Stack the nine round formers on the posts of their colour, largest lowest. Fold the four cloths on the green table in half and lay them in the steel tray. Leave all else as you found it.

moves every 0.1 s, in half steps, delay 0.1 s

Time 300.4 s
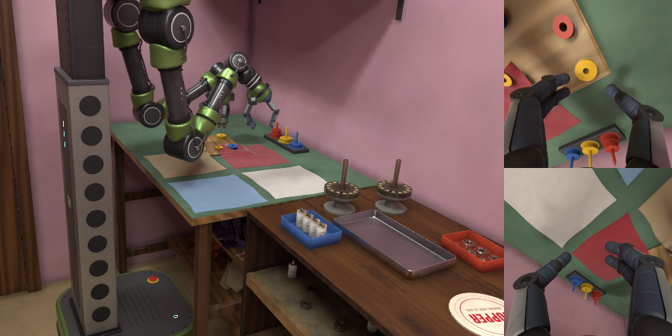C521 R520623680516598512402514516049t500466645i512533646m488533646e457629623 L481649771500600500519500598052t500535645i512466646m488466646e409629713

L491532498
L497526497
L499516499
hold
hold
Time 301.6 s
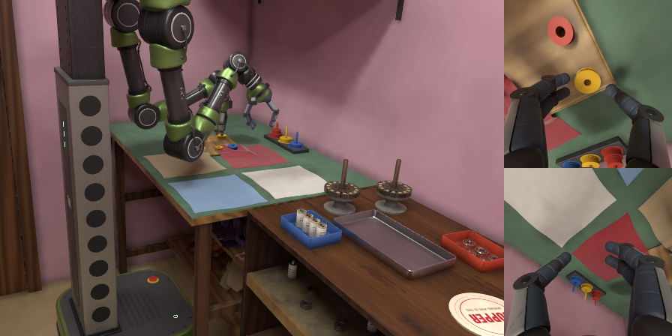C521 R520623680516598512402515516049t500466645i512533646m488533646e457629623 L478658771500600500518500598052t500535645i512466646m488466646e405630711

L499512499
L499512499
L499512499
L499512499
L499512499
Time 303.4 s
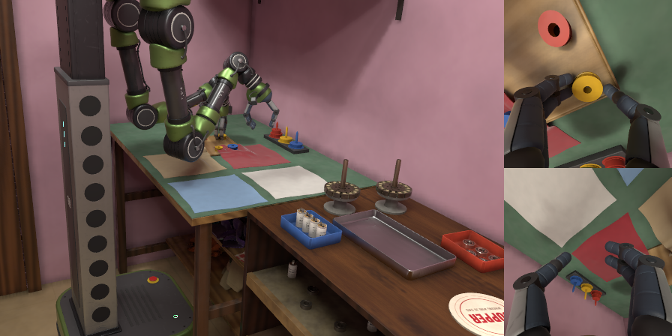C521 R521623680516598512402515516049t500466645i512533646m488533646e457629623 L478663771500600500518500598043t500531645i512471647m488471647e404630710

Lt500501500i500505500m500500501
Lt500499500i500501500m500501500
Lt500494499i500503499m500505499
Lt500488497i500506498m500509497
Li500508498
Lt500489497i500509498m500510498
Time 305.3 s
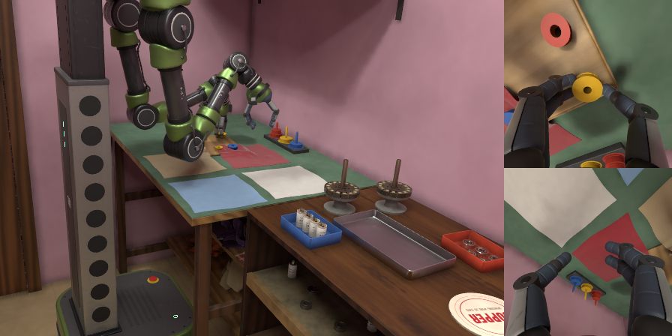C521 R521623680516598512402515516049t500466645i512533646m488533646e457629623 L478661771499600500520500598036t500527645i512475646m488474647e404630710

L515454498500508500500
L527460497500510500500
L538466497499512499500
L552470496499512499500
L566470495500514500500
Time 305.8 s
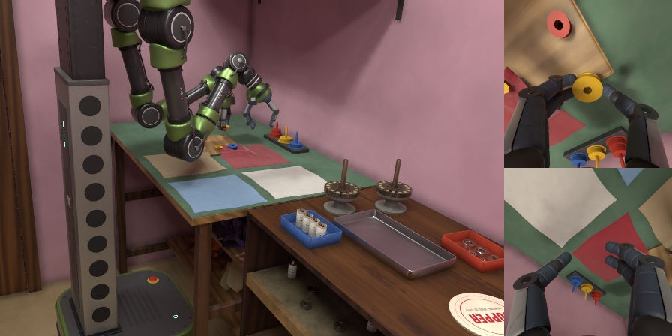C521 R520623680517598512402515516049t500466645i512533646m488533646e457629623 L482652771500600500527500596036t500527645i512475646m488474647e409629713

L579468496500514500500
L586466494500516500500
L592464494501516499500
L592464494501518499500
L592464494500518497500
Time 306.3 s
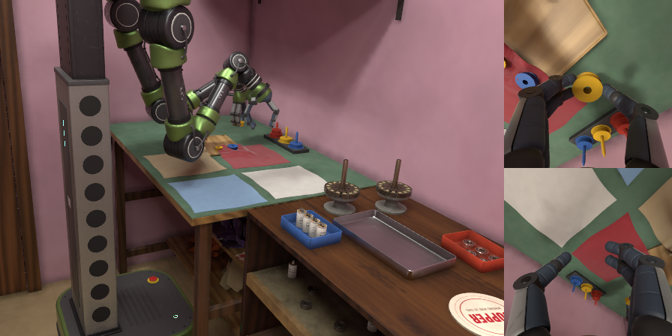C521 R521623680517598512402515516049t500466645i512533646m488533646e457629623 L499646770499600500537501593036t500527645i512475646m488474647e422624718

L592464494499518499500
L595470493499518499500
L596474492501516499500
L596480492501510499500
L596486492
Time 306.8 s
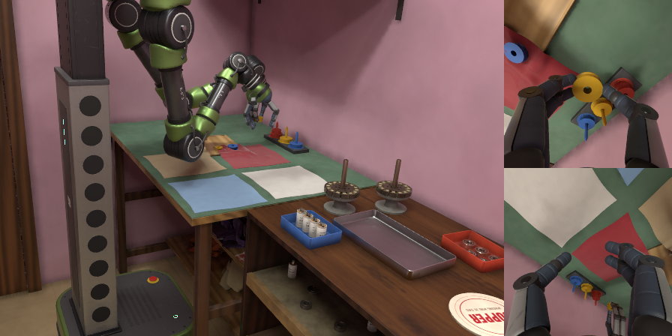C521 R521623680517598512402515516049t500466645i512533646m488533646e457629623 L520639769499600499549501587036t500527645i512475646m488474647e438616722

L592492494
L586496494
L578498494
L566500495
L555500496
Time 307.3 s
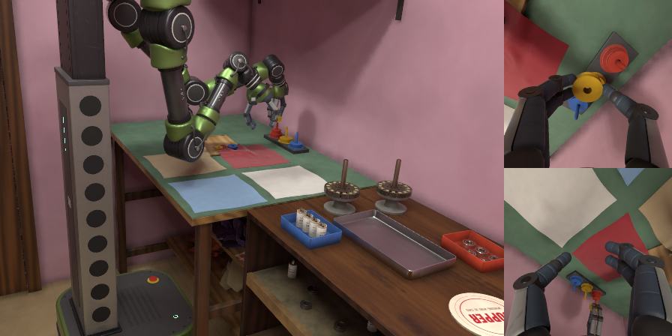C521 R521623680517598512402515516049t500466645i512533646m488533646e457629623 L538638767499600500551501586036t500527645i512475646m488474647e452605724

L544502496
L531508498
L521514497
L510516498
L504512498
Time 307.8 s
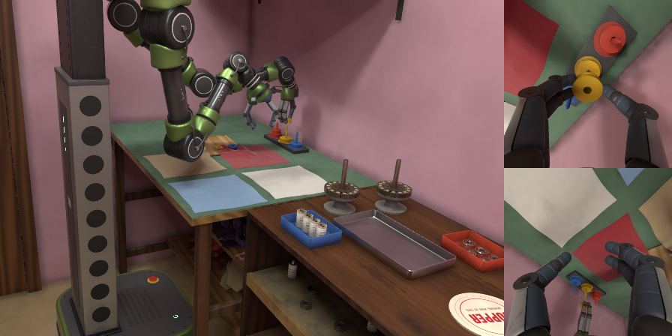C521 R521623680517598512402515516049t500466645i512533646m488533646e457629623 L549639767500600500551500586036t500527645i512475646m488474647e459598725

L500506500
L499502499
hold
hold
hold
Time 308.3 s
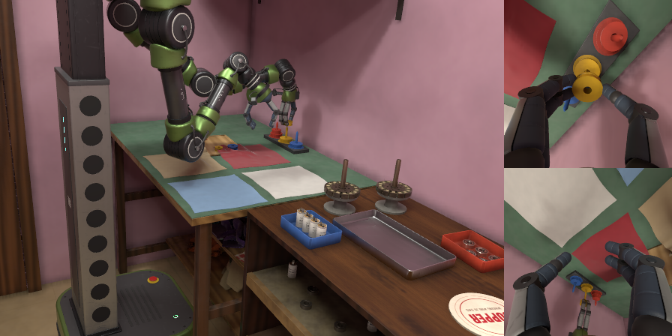C521 R521623680516598512402514516049t500466645i512533646m488533646e457629623 L550642767500600500551500586036t500527645i512475646m488474647e459598725

L499500499
L496502499
L496506499
L496508499
L497508497
L499508499
L499508499
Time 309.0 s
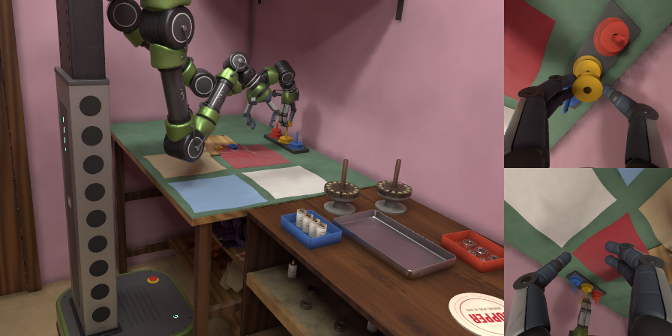C521 R521623680516598512402514516049t500466645i512533646m488533646e457629623 L550643767500600500551500586036t500527645i512475646m488474647e459598725

L497510500
L497510500
L496510499
L499510499
L499512499
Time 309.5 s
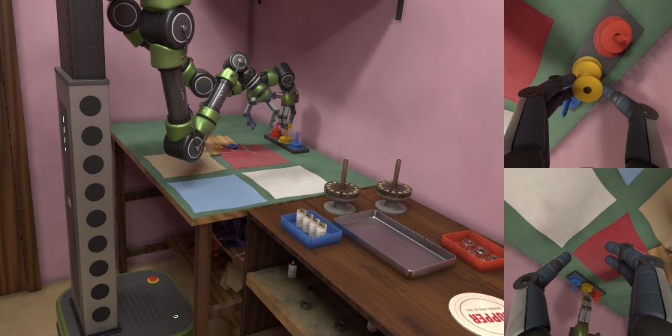C521 R521623680516598512402514516049t500466645i512533646m488533646e457629623 L550646767500600500551500586036t500527645i512475646m488474647e459598724

L499512499
L499512499
L497512497
L497512497
L499512499
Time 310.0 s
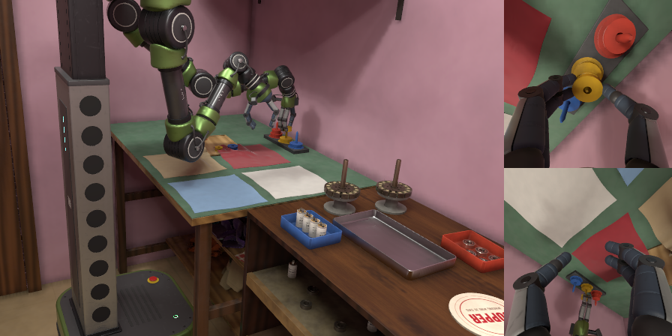C521 R521623680516598512402514516049t500466645i512533646m488533646e457629623 L550649767500600500551500586036t500527645i512475646m488474647e459599724

L499512499
L499512499
L497512500
L497512500
L497512500
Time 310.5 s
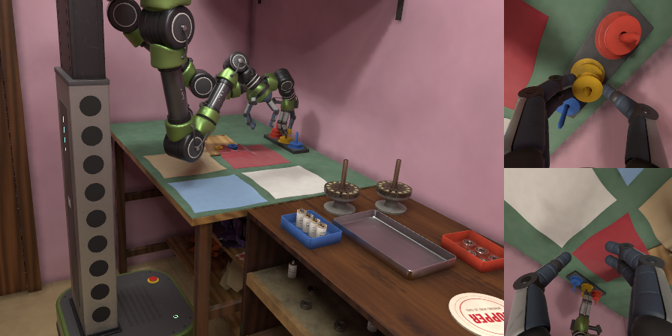C521 R521623680516598512402514516049t500466645i512533646m488533646e457629623 L550652766500600500551500586036t500527645i512475646m488474647e458599724

L499512499
L499512499
L499512499
L499512499
L499510499
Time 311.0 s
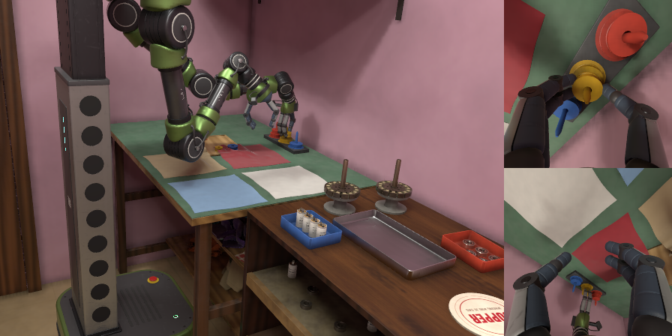C521 R521623680516598512402514516049t500466645i512533646m488533646e457629623 L550655767500600500551500586036t500527645i512475646m488474647e458599724

L499506499
L497502500
L496502499
hold
hold
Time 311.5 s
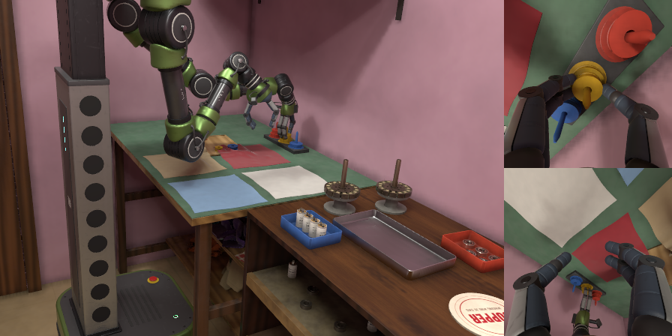C521 R521623680516598512402514516049t500466645i512533646m488533646e457629623 L550657767500600500551500586036t500527645i512475646m488474647e458599724

hold
Lt500494499i500505499m500505499
Lt500499500i500501500m500501500
Lt500501500i500498500m500498500
Lt500503500i500497500m500497500
Lt500504500i500496500m500496500
Lt500506500i500493500m500493500
L499498499
Li500495500m500496500
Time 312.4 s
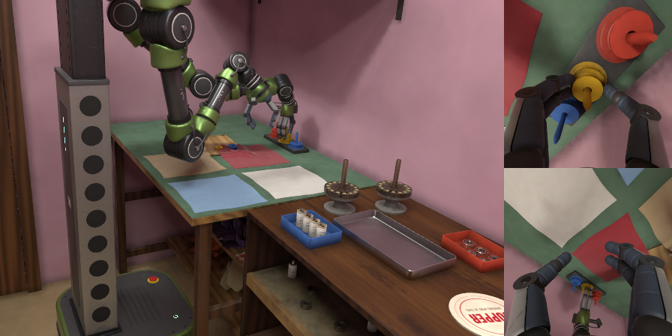C521 R521623680516598512402514516049t500466645i512533646m488533646e457629623 L550657766500600500551500586046t500532645i512471646m488469647e458599724

hold
hold
L499494499
L499488499
L499476499
L497464500
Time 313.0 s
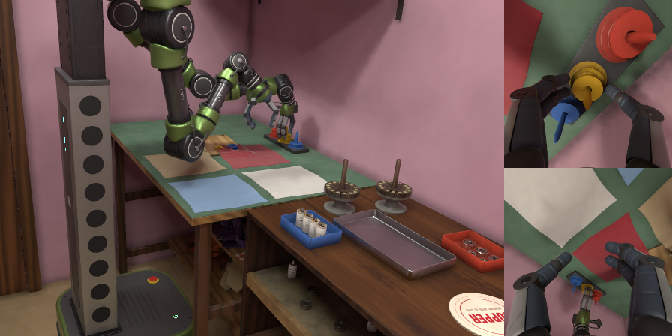C521 R521623680516598512402514516049t500466645i512533646m488533646e457629623 L550656766500600500551500586053t500535645i512466646m488466647e458599724

L497452500
L497442500
L499438499
L497440497
L493448496
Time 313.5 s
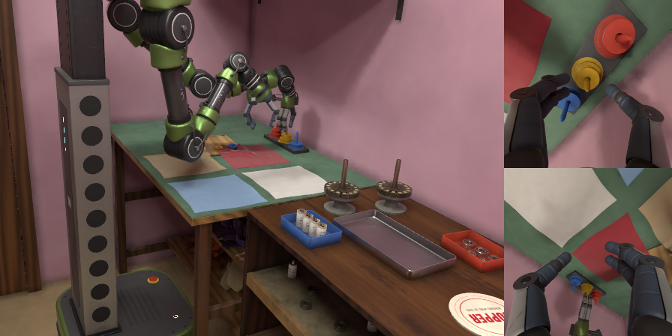C521 R521623680516598512402514516049t500466645i512533646m488533646e457629623 L550646767500600500551500586053t500535645i512466646m488466647e459599724

L490460493
L482472490
L474482484500498500500
L464490481
L453498474500496500500
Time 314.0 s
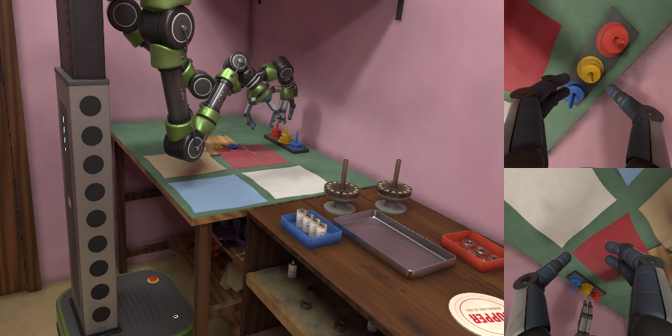C521 R521623680516598512402514516049t500466645i512533646m488533646e457629623 L547638765500600500550500586053t500535645i512466646m488466647e457600724

L443506468499494501500
L433512461499494501500
L424514456500494500500
L414516452500492500500
L408514450500492500500
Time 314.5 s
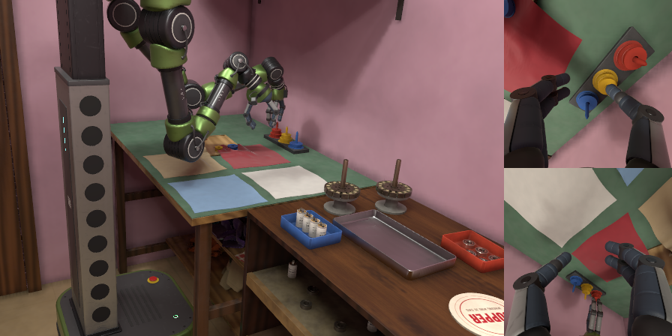C521 R521623680516598512402514516049t500466645i512533646m488533646e457629623 L535640758501600500547500588053t500535645i512466646m488466647e448610719

L407514448500492503500
L408516447500492503500
L409516448499492501500
L411516450499492501500
L415514451499494501500
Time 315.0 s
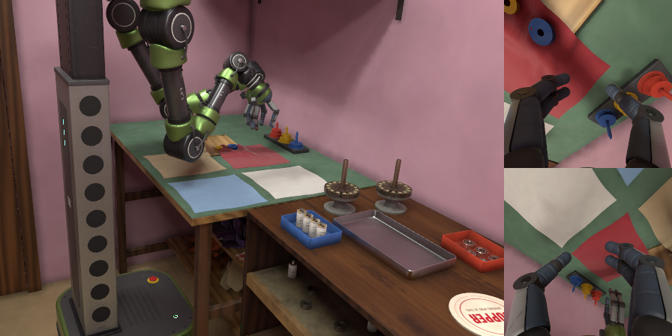C521 R521623680516598512402514516049t500466645i512533646m488533646e457629623 L516643747501600500542500591053t500535645i512466646m488466647e431622712

L421514456500494503500
L430512461500494500500
L440514465500494500500
L450518472500494500500
L459524477
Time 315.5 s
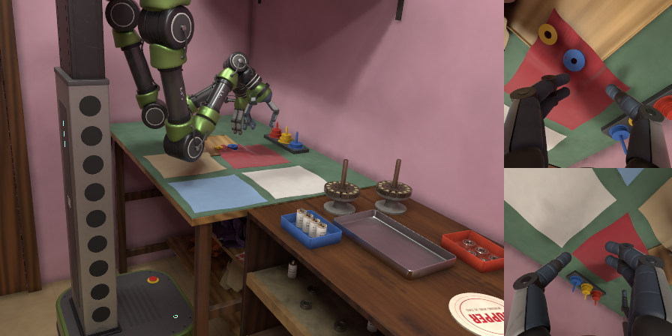C521 R521623680516598512402514516049t500466645i512533646m488533646e457629623 L500646738501600500537500593053t500535645i512466646m488466647e416628707

L468530482
L478534488
L487536494
L493532496
L497522497
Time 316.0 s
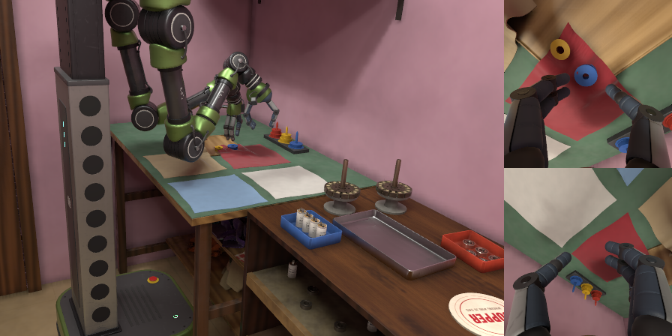C521 R521623680516598512402514516049t500466645i512533646m488533646e457629623 L493653735500600500536500593053t500535645i512466646m488466647e408630705

L499514499
L499506499
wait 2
L499500499
L499502499
L497506497503500500500
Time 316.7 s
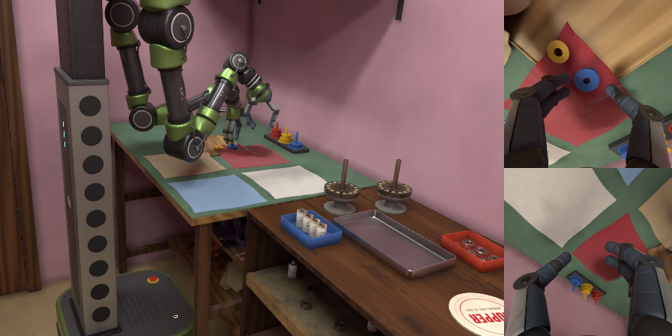C521 R521623680516598512402515516049t500466645i512533646m488533646e457629623 L493656735500600500536500593053t500535645i512466646m488466647e406630705

L497508497506500500500
L498510496
L498510496504500498500
L498512496
L499512499
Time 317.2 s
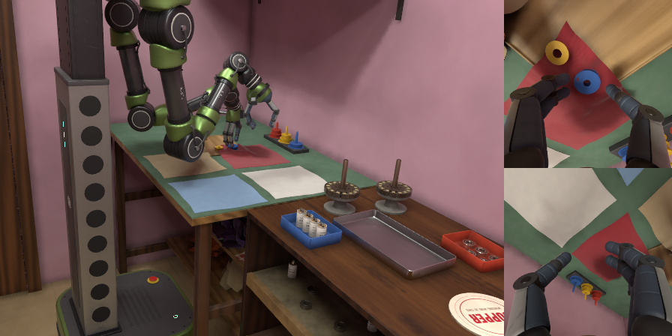C521 R521623680516598512402514516049t500466645i512533646m488533646e457629623 L493658734500600503536497593053t500535645i512466646m488466647e405630704

L499512499
L499512501
L497514500
L497512500
L499510499
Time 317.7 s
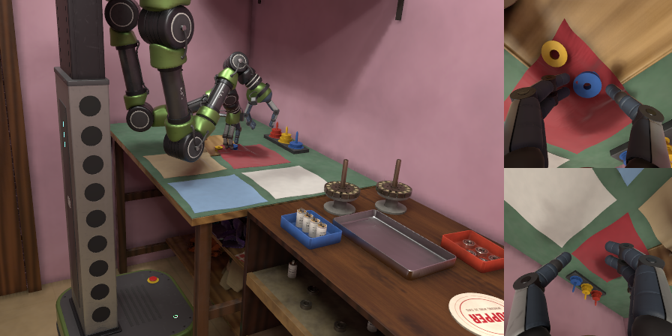C521 R521623680516598512402514516049t500466645i512533646m488533646e457629623 L493661734501600503536497593053t500535645i512466646m488466647e404630704

L499508499
hold
hold
hold
Lt500496500i500504500m500504500
Li500505500m500505500
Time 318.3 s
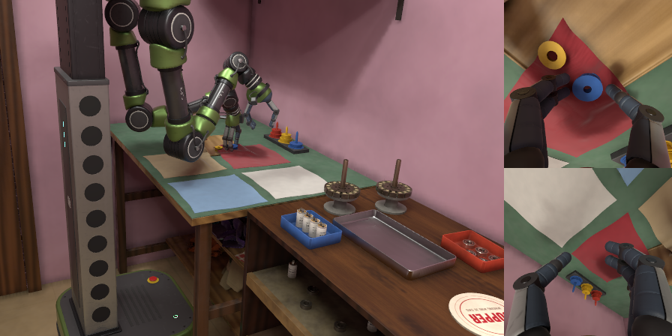C521 R521623680516598512402514516049t500466645i512533646m488533646e457629623 L493663734501600503536497593053t500535645i512466646m488466647e403630704

Lt500495500m500505500
Lt500496500i500505500m500505500
L500500500t500496500i500505500m500505500
Lt500496500i500505500m500505500
Lt500496500i500505500m500505500
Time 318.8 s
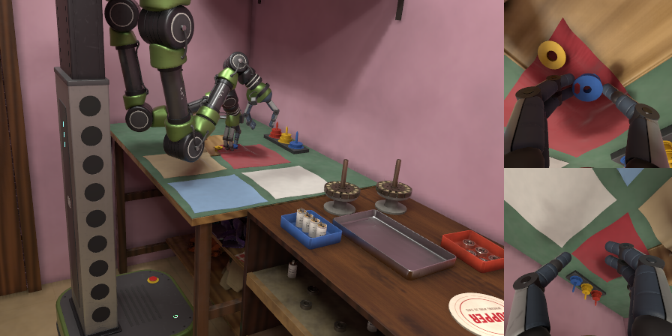C521 R521623680516598512402514516049t500466645i512533646m488533646e457629623 L493663734501600503536497593039t500529645i512473646m488473647e403630704

Lt500500501i500501500m500501500
Lt500495499i500504499m500505499
Lt500489497i500508498m500509497
Lt500485495i500511497m500512496
Lt500486496m500511497
hold
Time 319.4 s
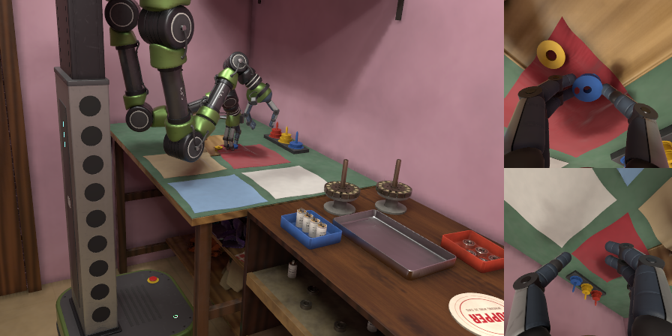C521 R521623680516598512402514516049t500466645i512533646m488533646e457629623 L493663734501600503536497593035t500527645i512475646m488474646e404630704

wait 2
L499494499
L499488499
L499480499
L499474499
L499470499
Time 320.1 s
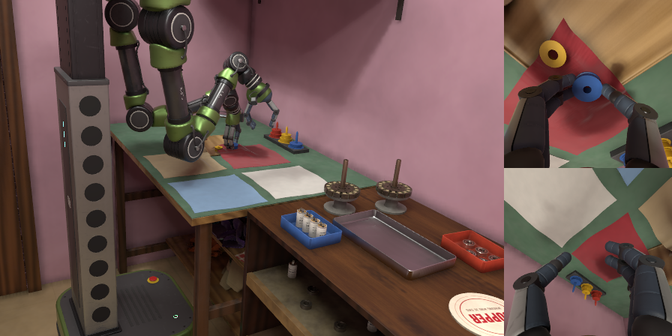C521 R521623680516598512402514516049t500466645i512533646m488533646e457629623 L493661734501600503536497593035t500527645i512475646m488474647e404630704

L499470499
L499472499501500501500
L499474499
L499480499
L499486499
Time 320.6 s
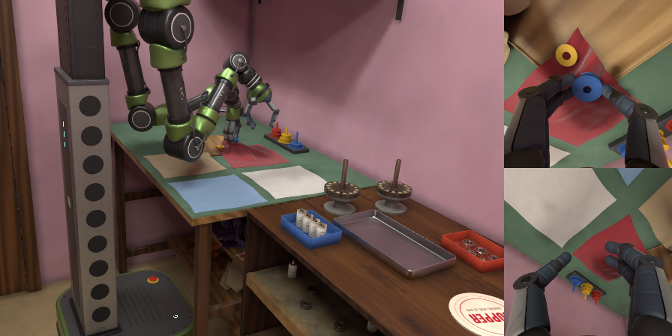C521 R521623680516598512402514516049t500466645i512533646m488533646e457629623 L493656734501600504536496593035t500527645i512475646m488474647e406630704

hold
hold
hold
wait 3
R497502503500498500500t500506500i500493500m500493500 L497498500499500499500
R495506509499496501500t500502500i500498500m500498500 L497498500497502497500
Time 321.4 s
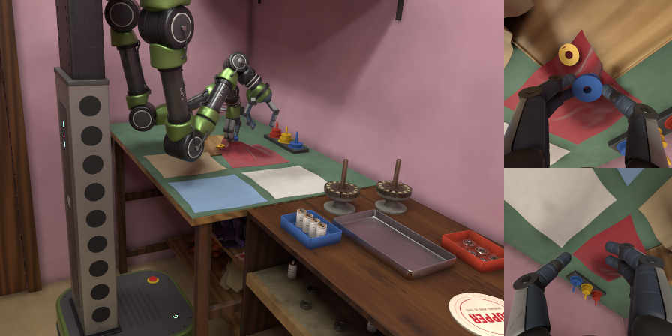C521 R521623680516598512402514516049t500466645i512533646m488533646e457629623 L493654734500600504536496593035t500527645i512475646m488474647e406630704

R492514515497492503500t500512497i500491498m500491498 L497500500497504497500
R490518520496488502500t500504500i500495500m500495500 L499500499496508496500
R487524526495484503500t500503501 L499500499494510495500
R485528532495482503500i500500501m500500501 L499498499493512493500
R484530536495480506500t500511497i500492498m500492498 L499498501493512493500
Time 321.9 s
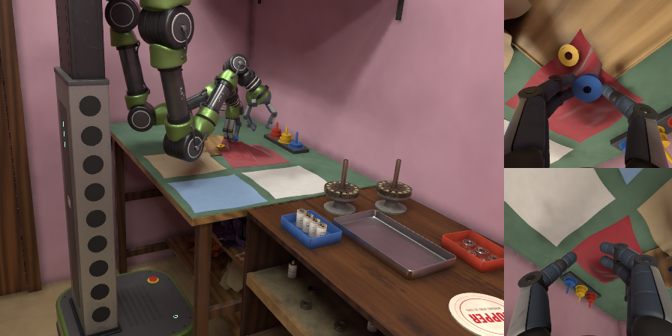C521 R519627683514598511401513509034t500474645i512525646m488525646e457629623 L493654734503600501539498592035t500527645i512475646m488474647e405630704

R482532538495480506500t500502500i500498500m500498500 L499498501493512493500
R484532536495480506500t500507498i500494499m500494499 L499500501491512492500
R484534536496480504500t500496502i500502501m500502501 L497500500491512492500
R484534536495480503500 L497500500491512492500
R482532538495480503500 L499498499493512493500
